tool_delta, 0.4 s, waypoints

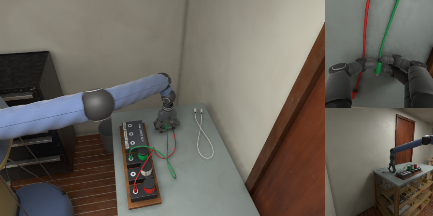R 54 1055 972, 0 100 2, -98 0 -22, 7, tips 0 -16 156, 15 12 158, -15 15 159. Base. Camera 1056, 2 67 74, 100 -3 0

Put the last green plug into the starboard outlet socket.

R500501496500500500494t500513494i500489496m500488495 B500500500
